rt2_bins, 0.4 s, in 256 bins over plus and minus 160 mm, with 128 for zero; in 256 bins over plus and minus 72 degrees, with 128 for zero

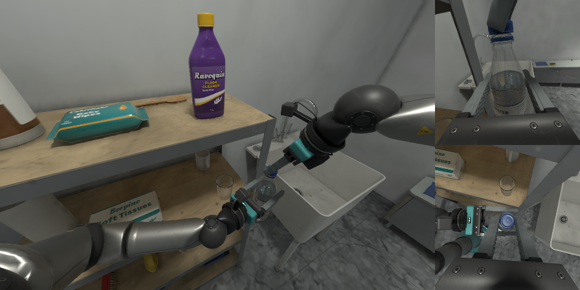R 420 -18 1211, 27 38 -89, 81 -59 -1, 31. L 440 -29 1119, 84 -55 -4, -55 -84 -1, 61. Head 19 35. Camera 93 29 1496, 77 27 -58, 33 -95 0

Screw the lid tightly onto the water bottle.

0 127 129 127 128 128 70 178 130 130 128 128 128 144 93 128 128
